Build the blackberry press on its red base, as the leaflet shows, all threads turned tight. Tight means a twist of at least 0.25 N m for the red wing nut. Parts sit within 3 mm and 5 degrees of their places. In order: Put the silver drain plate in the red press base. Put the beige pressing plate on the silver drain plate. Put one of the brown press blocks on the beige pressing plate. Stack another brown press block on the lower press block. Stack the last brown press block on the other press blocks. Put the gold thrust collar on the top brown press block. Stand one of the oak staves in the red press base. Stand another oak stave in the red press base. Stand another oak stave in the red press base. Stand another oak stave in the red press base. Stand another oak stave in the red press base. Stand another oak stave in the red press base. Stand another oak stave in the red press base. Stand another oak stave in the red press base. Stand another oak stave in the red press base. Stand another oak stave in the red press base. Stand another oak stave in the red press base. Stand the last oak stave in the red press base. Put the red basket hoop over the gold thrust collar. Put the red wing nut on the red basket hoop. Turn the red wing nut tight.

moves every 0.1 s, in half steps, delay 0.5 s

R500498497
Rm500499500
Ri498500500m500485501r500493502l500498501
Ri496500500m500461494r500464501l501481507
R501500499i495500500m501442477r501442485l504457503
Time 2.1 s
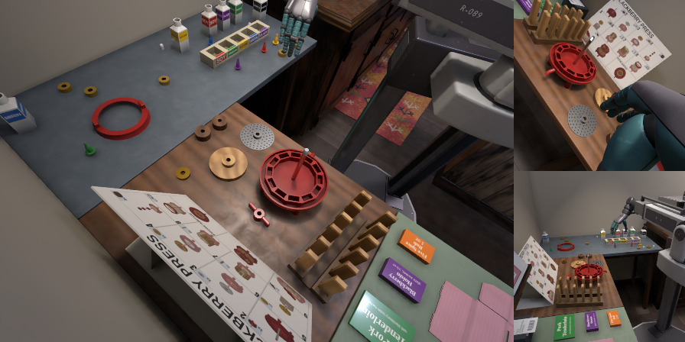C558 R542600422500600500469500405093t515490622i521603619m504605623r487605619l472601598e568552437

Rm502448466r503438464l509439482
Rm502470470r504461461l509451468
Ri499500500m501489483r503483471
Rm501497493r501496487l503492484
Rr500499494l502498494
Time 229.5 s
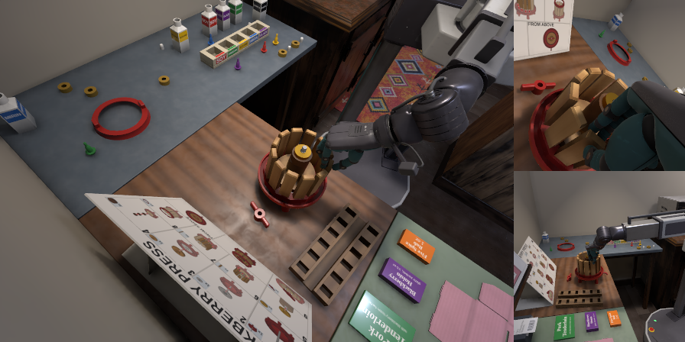C558 R557618332499600502406499533014t515532622i523562623m507561623r492530573l484529563e600567343

R445500567500482500500l499502503
R443506570500482500500
R440512573500484500500
R441520571499484501500l500500501
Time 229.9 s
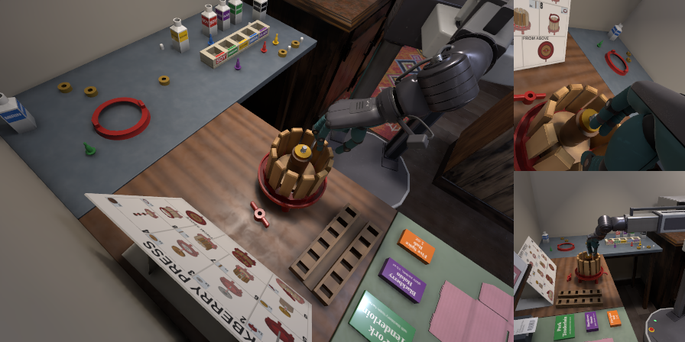C558 R552606338499600502403499526028t515526622i524569623m507569623r492531576l483530567e597557351

R448528564499484501500
R464534546500486500500
R480534525500490500500
R492522509
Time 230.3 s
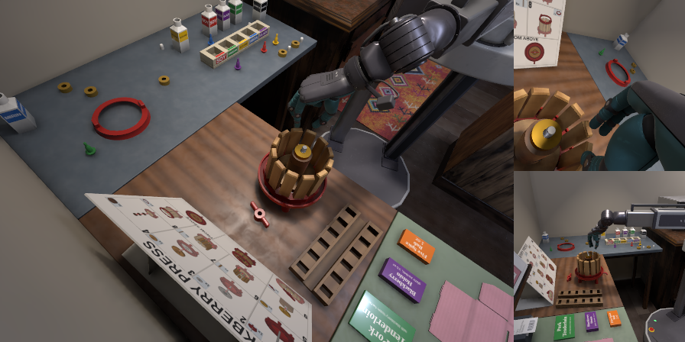C558 R539605353500600501401500512028t515526622i524569623m507569623r492531578l482532570e587556368

hold
R500500497501500501500
hold
hold
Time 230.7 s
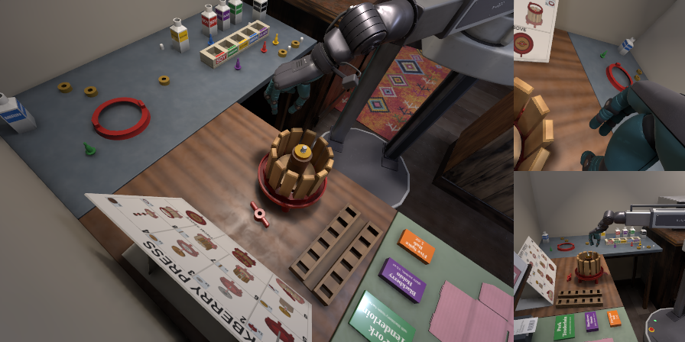C558 R528611367500600500400500500028t515526622i524569623m507569623r492531578l482532570e578561382

B505496500
B515488500
R496502496 B525480500
B534473500
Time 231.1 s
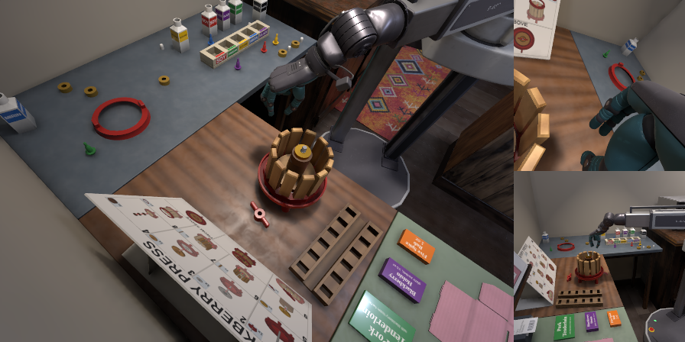C558 R527614368499600501400499498028t515526622i524569623m507569623r492531578l482532570e577563384

B541467500
B546463500
B548462500
B547462500
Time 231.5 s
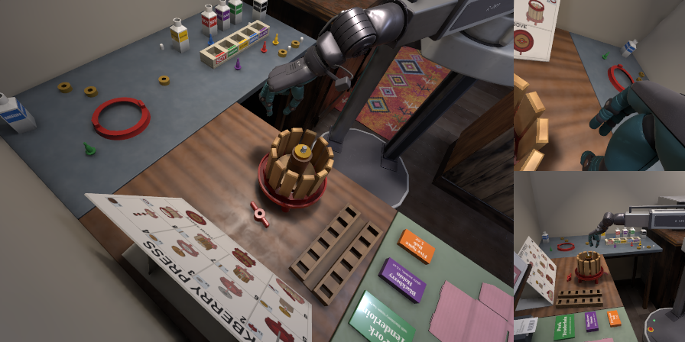C558 R526613367499600501400499498028t515526622i524569623m507569623r492531578l482532570e574563382

B545463500
B539468500
B533474500
B525481500
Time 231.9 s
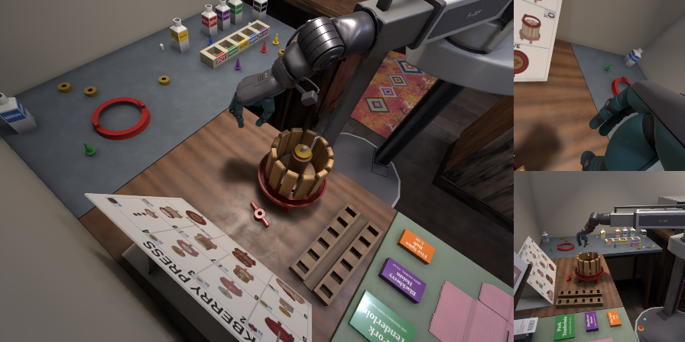C558 R505614354499600501400499498028t515526622i524569623m507569623r492531578l482532570e555563370

B514488500
hold
hold
hold
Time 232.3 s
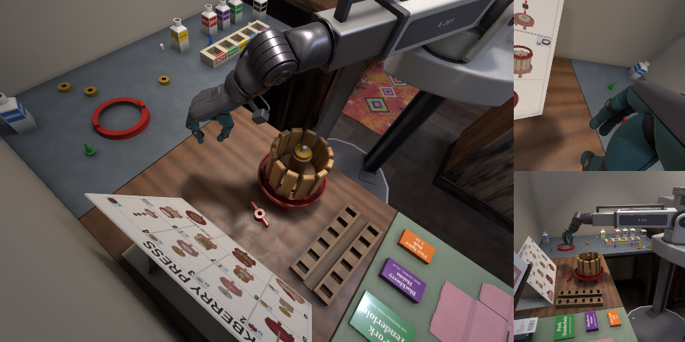C558 R483614341499600501400499498028t515526622i524569623m507569623r492531578l482532570e534563357

hold
hold
R484498518500494500500
R467498540500488500500
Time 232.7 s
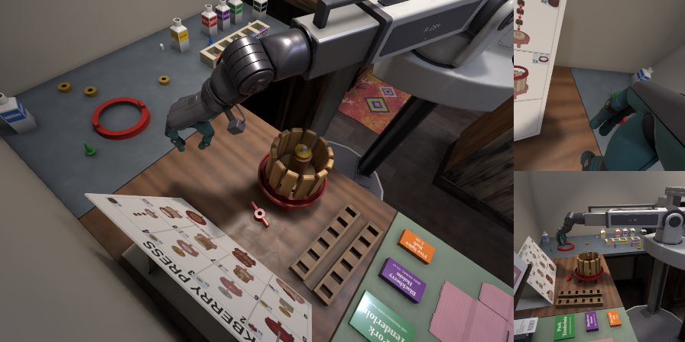C558 R476614336499600501400499498028t515526622i524569623m507569623r492531578l482532570e526563352

R449512559500484500500
R439528574500480500500
R435536579500478500500
R435538579500478500500
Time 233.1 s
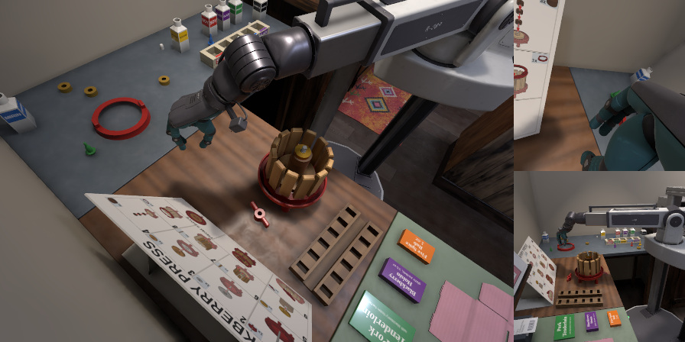C558 R476614337499600501400499498028t515526622i524569623m507569623r492531578l482532570e526563352

R435538579500478500500
R438540578500480500500
R445534567500480500500
R452530559500480500500
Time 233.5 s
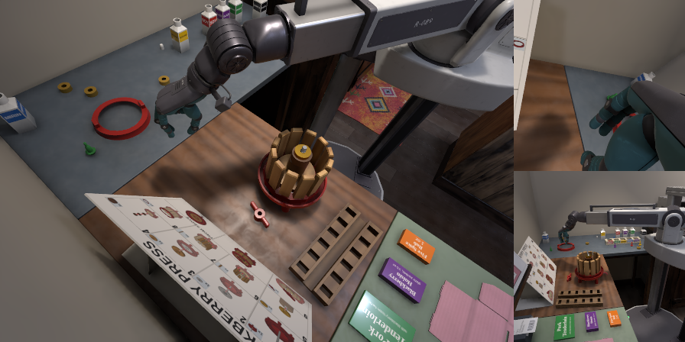C558 R466616349499600501401499486028t515526622i524569623m507569623r492531578l482532570e516565365

R448534564500480500500
R440540573500480500500
R436542577500478500500
R436542577500478500500
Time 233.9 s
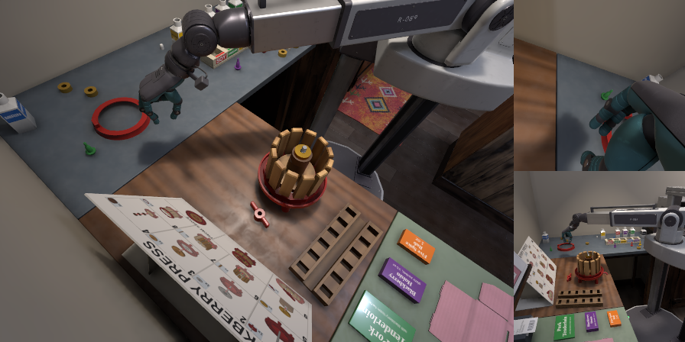C558 R452625367500600500405500469028t515526622i524569623m507569623r492531578l482532570e501573384

R437544576500478500500
R443542570500478500500
R456536555500482500500
R469530537501488501500
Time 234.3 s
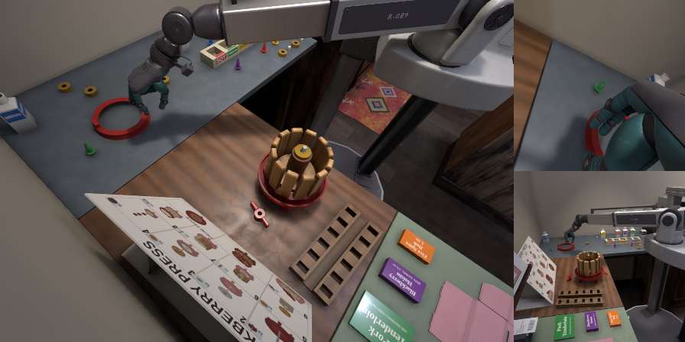C558 R440633382500600499411500455028t515526622i524569623m507569623r492531578l482532570e487580400

R487516518
hold
R501498499500500500500
R500498497
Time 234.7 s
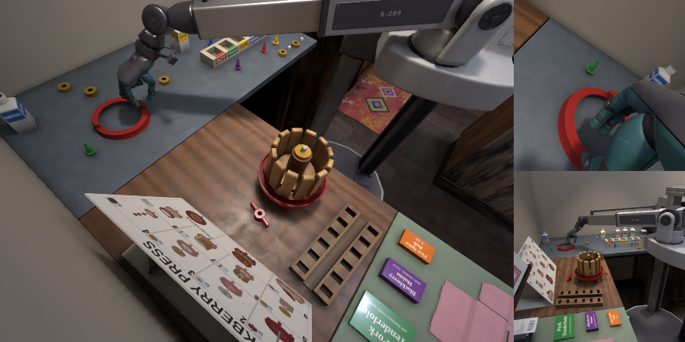C558 R427641397501600499419500442028t515526622i524569623m507569623r492531578l482532570e470588417

R500500497t500501500i500499500m499497500
R501508496t500505500i500496500m499494500
R501518496
R500522494t500504500i500496500m500494500
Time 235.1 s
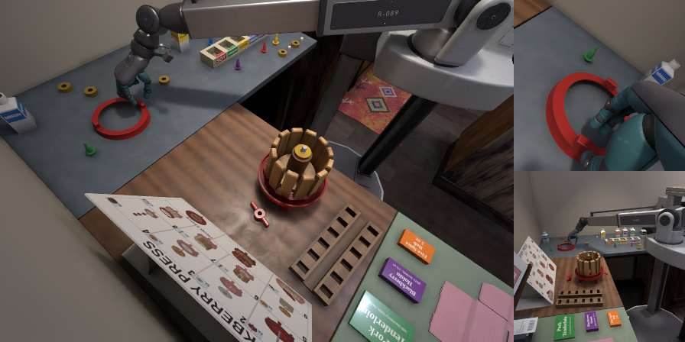C558 R422647404501600499423500436028t515526622i524569623m507569623r492531578l482532570e465592423

R500520494t500504500i500496500m500494500
R501512496501498501500t500504500i500496499m500494499
Ri500496499m500494499
R501498499t500499500i500497499m500495500
